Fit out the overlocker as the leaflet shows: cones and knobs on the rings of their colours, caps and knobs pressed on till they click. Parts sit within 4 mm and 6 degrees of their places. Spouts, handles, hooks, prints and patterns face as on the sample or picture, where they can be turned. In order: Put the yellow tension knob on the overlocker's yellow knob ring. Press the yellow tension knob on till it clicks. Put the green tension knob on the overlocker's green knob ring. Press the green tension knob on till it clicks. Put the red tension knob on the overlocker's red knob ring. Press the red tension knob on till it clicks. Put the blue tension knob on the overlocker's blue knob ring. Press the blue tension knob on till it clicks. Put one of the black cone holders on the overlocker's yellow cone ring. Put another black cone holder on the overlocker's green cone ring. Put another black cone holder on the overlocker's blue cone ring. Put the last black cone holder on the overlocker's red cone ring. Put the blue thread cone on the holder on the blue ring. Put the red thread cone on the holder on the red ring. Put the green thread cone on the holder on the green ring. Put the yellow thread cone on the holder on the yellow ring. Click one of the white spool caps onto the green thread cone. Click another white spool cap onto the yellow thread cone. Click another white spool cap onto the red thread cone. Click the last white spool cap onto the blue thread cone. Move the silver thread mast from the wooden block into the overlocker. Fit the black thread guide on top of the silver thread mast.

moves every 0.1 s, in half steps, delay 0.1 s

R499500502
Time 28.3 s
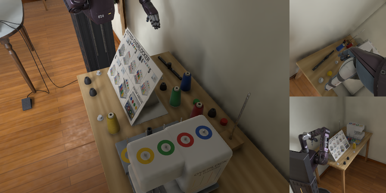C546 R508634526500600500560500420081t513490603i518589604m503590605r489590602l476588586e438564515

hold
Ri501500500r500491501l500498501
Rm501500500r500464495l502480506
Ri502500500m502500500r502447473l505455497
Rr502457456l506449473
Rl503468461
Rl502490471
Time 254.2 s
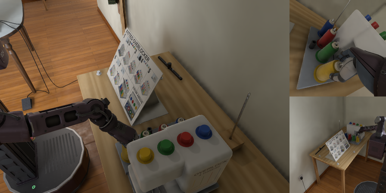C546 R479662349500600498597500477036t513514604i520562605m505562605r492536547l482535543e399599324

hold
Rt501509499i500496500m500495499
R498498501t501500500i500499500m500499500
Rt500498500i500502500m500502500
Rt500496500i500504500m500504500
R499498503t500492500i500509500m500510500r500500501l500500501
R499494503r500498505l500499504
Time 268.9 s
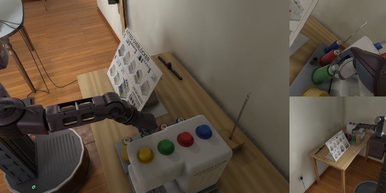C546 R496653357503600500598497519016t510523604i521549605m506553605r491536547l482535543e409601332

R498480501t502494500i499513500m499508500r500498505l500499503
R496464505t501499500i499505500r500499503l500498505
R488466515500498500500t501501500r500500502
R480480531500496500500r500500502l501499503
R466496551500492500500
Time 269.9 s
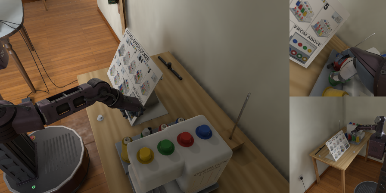C546 R481652375503600500595498530035t513516604i520563605m505563605r492534555l482532550e405600328

R411532555501486502500
R411538550501486502500
R413544550499486503500
R416550550499486503500
R419556553499486503500
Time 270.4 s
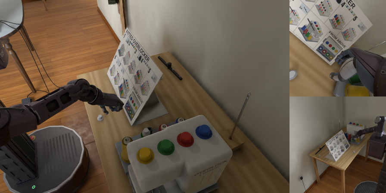C546 R459662389501600500591499542035t513516604i520563605m505563605r492533555l482532550e400600325

R427558551501488502500e504528512
R435560549501488502500
R446556544501490502500
R462548531
R479538516
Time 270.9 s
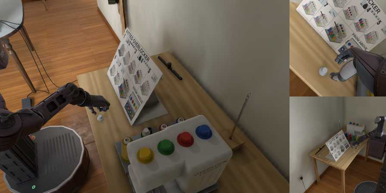C546 R442676401500600501586500550035t513516604i520563605m505563605r492533555l482532550e401609328

R491524505498498501500
R497510504
hold
hold
hold
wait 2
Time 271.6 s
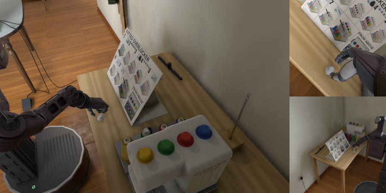C546 R441680402500600500586500551035t513516604i520563605m505563605r492533555l482532550e401612330

hold
R501500502
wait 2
R498500501
hold
R498508501
R498522501
R498530501
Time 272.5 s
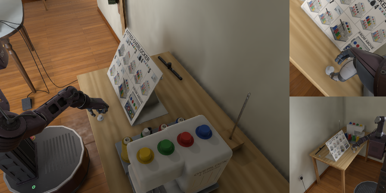C546 R441682402500600500586500551035t513516604i520563605m505563605r492533555l482532550e401613330

R498528501
R500520500501500497500
R498510501
R498504501
hold
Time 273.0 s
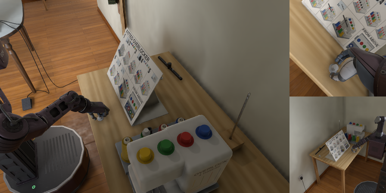C546 R441687402501600500586499551035t513516604i520563605m505563605r492533555l482532550e400616331

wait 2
R499500503t500505500i500496500m500495500
R499502503
Ri500496500m500495500
Rt500504500i500496500m500495500
Rt500504500m500495500
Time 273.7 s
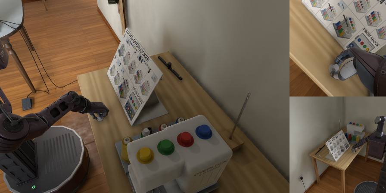C546 R441687402501600500586499551025t513520604i520559605m505558605r492533555l482532550e400616331

Rt500504500i500496500m500495500
Rt500504500i500496500m500495500
Rt500504500m500495500
Rt500504500i500496500m500495500
Rt500499500i500496500m500500499
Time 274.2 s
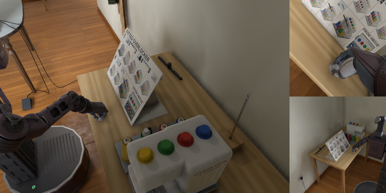C546 R441687402501600500586499551014t513525605i520553605m505551606r492533555l482532550e400616331

Ri500496500m500500499
Ri500496500
R500494500i500496500
R500486500t500504500i500500499m500499500
R505472493t501509498i500499499m500497499r500500499l500500499
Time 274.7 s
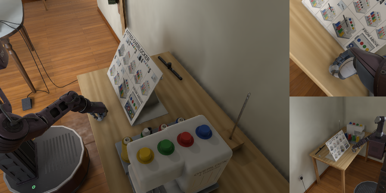C546 R441686402501600500586499551014t513523605i520549605m505551605r492533555l482532550e400616331

R511460483500498500500r500500497l501500498
R525446465500496500500i499497499m500496498
R538438447500494500500t500507498i499495499l501500498
R546436436500494500500t500508498m500495498r500500498l501500498
R550436431500494500500t500509497r500500498
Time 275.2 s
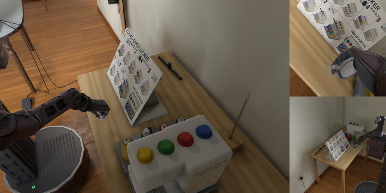C546 R447675393501600500584499554011t513526604i520549605m506550605r492533553l483533548e399606326

R552438430r500500498l500500498
R554440429501498497500r500500498l500500498
R554442429t501510497i499495498m499495498r500500498
R553444428t501511497i499494498m499494498r500501498l500501498
R553446428t501512497
